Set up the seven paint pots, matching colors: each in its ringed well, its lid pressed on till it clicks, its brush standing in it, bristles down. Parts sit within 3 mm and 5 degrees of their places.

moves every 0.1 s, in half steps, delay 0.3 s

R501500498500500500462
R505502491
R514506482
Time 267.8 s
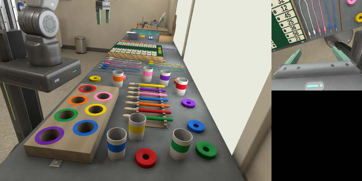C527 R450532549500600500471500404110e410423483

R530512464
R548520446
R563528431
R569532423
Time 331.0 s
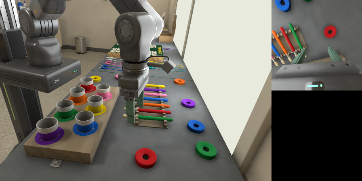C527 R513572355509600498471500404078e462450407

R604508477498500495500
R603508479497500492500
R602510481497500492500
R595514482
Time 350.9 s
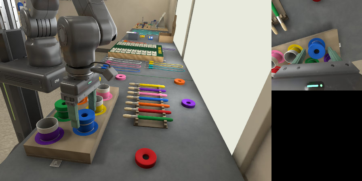C527 R470576353500600500471500404078e446441401

R499480502
R498476504
R498478504
R498486504
R499494502
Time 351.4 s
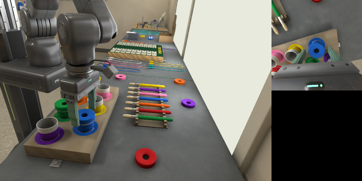C527 R470573353500600500471500404078e444440403

hold
R499498502500500500460
hold
hold
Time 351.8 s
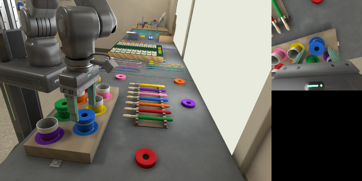C527 R470571353500600500471500404078e443439404

hold
hold
hold
hold
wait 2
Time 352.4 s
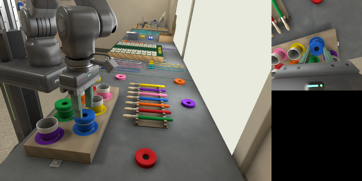C527 R470571353500600500471500404038e443439404

hold
R499506502
R499512502
R499516502
R499516502
R499520502
R499524502
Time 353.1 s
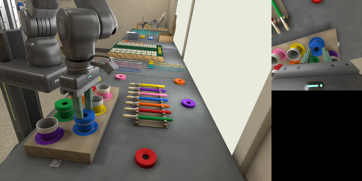C527 R470573353500600500471500404038e444440403

R498524504
R498526504
hold
hold
